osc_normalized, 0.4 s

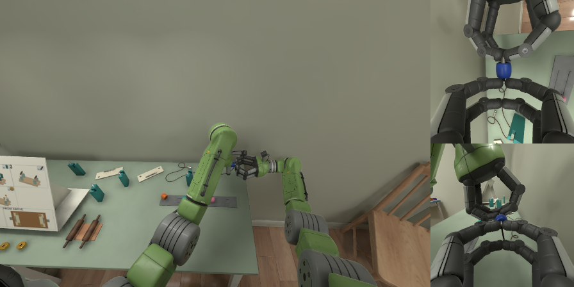R 610 -73 101, -1 100 -4, 100 1 0, 1, tips 18 -9 131, 18 8 131, -18 6 131, -18 -5 131. L 613 -24 111, 36 -6 -93, -93 0 -36, 1, tips 18 11 128, 18 -6 127, -18 -7 127, -18 6 127. Base. Camera 119 1 667, 76 2 -66, 3 -100 0

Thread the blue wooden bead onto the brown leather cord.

[0.000, 0.000, 0.000, 0.000, 0.000, 0.000, 1.00, 0.000, 0.000, 0.000, 0.000, 0.000, 0.000, 0.000, 0.000, 0.000, 0.000, 0.000, 0.000, 0.001, -0.007, -0.006, 0.018, -0.005, 0.001, 0.79, 0.000, 0.039, 0.032, 0.000, -0.096, 0.058, 0.000, -0.081, 0.054, 0.000, 0.087, 0.054, 0.000, 0.000, 0.000]
